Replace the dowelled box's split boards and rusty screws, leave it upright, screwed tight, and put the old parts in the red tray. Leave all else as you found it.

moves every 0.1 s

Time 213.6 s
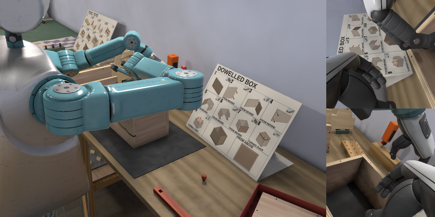C529 R479646524478597514553499585036t515522624i521572625m504573626e515594433 L501641553522590536415500553036t515479624i521428625m504428625e404620542

R500479501e495498496 L500479501e500479495
R500480500e495497497 L500481500e500479495
R500479500e494496497 L500480500e500479496
R500481500e494495497 L500481500e500480496
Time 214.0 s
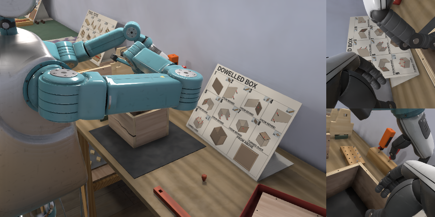C529 R479637524478597514553499585036t515522624i521572625m504573626e513593432 L501633553522590536415500553036t515479624i521428625m504428625e405610540

R500482500e494495498 L500482500e500480495
R500482500e493495498 L500481500e500480495
R500481500e492497498 L500480500e501479495
R500482500e490500498 L500482500e501480495
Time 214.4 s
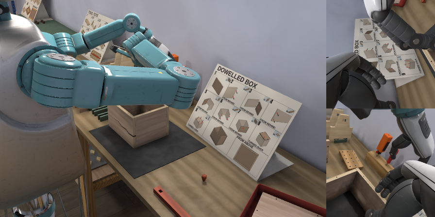C529 R479629524478597514553499585036t515522624i521572625m504573626e510591431 L501625553522591536415500553036t515479624i521428625m504428625e405602538

R500486500e489502498 L500487500e500482494
Re490509499 L500494500
R500499500499500500500
hold
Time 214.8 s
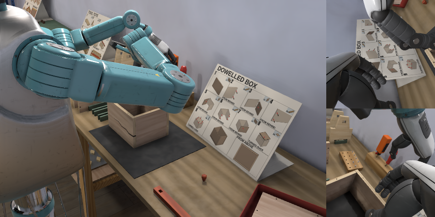C529 R479627524478597514553500585036t515522624i521572625m504573626e506594430 L501623553522591536415500553036t515479624i521428625m504428625e405597536

L501499501
R500499500
hold
B499502497
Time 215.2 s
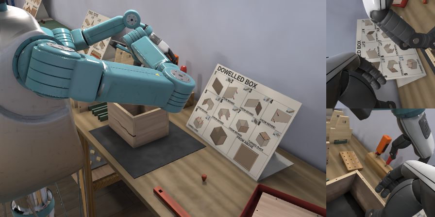C529 R479626524478597514553500585036t515522624i521572625m504573626e506593430 L501623553522590536415500553036t515479624i521428625m504428625e405597536

B494509487
B487519472
B480530456
B475539444
